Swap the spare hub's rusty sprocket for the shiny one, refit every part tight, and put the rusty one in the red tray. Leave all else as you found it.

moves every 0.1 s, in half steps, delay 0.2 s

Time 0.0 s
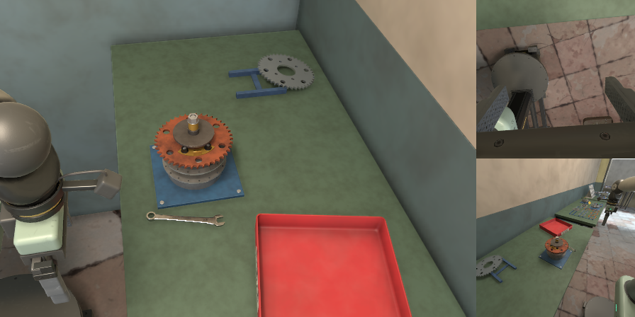C547 R445645334500600500522500402110e367569377

hold
R502492508500502500500
R506478522500504500500
R514462548500508500500
R523448574500516500500
R531454598500520500500
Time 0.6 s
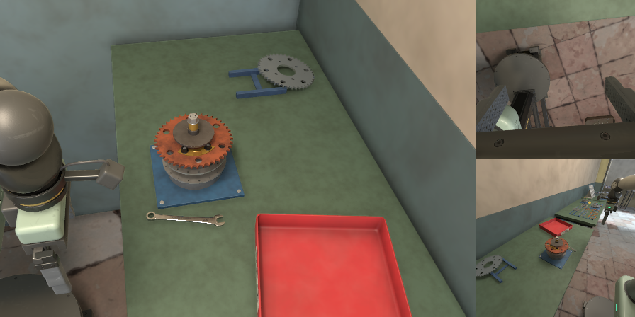C547 R446641339500600500518500402110e366569380

R535472612500522500460
R537490618500524500460
R537498622500524500460
R537500622502524500460
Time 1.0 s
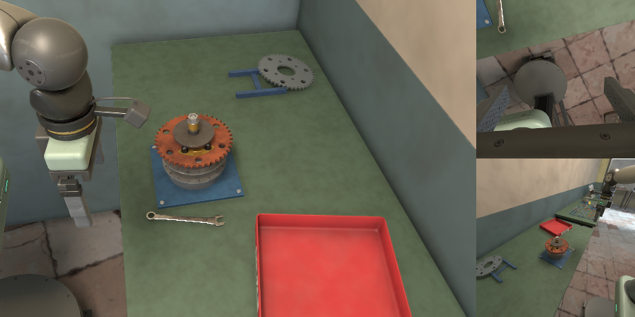C547 R453634362500600499502499400077e366569384

R537500622502524500462
R537500620502526500500
R537500620500526500500
R537500620500524500500
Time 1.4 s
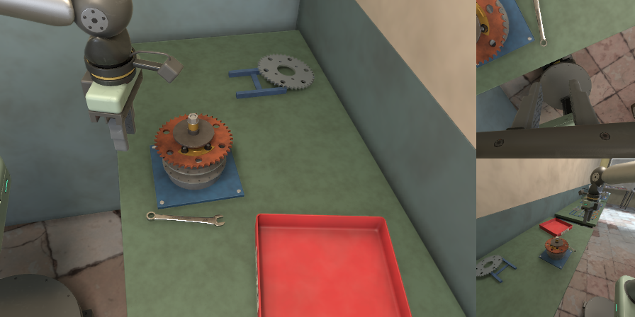C547 R462634389500600500483500401030e372569384

R537500622502524500500
R535502614502524498500e564520501
R531502602500520498500
R525500578500516500500
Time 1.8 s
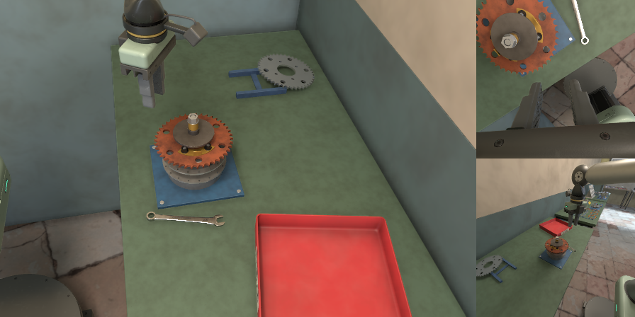C547 R470634415500600500465500406030e385573385

R517500552502510500500
R508500524502506500500
hold
R500500502
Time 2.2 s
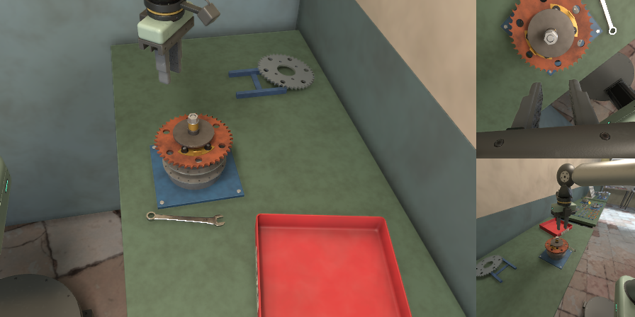C547 R473634427500600500457500410030e393576387

hold
hold
R504504498500510500500
R506510496500526500500
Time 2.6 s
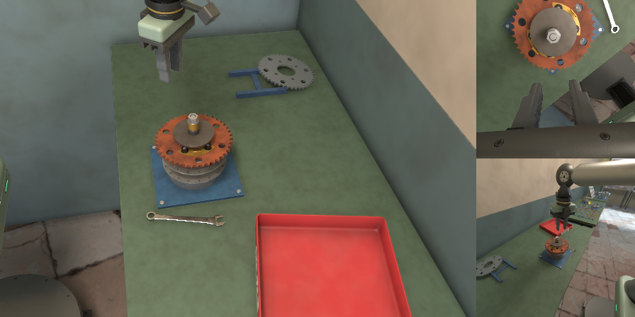C547 R473634428500600500457500410030e393576387

R512522494500550500500
R520534492500578500500
R524542490500596500500
R524544488500604500500
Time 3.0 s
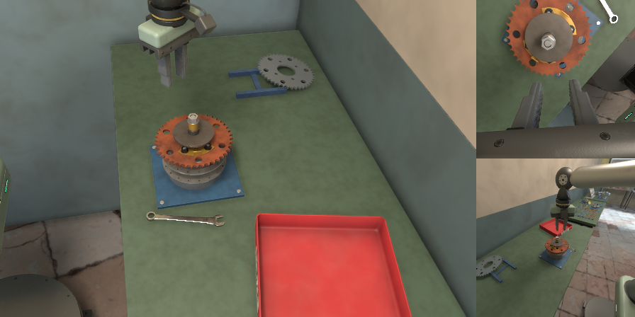C547 R476639427500600500427500432030e394577388

R524542488500604500500
R526542490500600500500e520510506
R520534490498582498500e516508504
R514524492498558498500
